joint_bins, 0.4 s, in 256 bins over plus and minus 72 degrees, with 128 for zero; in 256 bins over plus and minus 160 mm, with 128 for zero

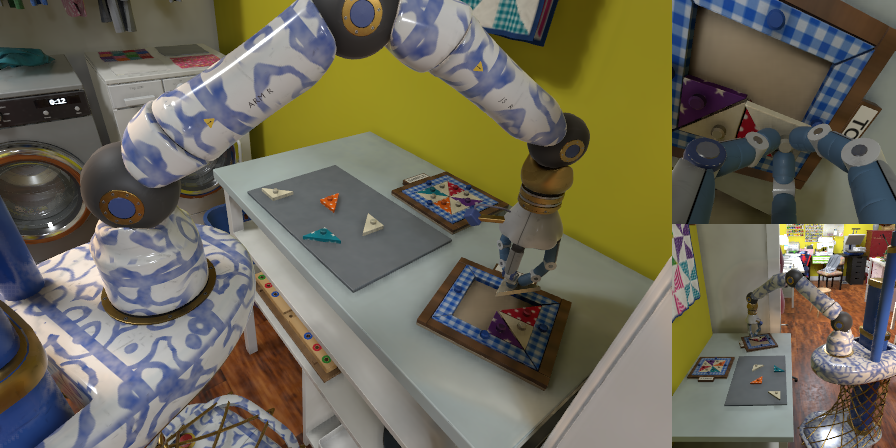R joints 47 47 -4 76 3 52 -42, 436 -442 68, 4 -6 -100, 98 -17 5, 9, tips 0 -12 146, 12 7 146, -11 6 146. Torso joints 505. Base. Camera -168 -445 520, 70 43 -57, 55 -83 4

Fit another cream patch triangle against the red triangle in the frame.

130 138 129 113 129 140 126 0 128 128 128 128 128 128 128 128 128 128 128 128 128
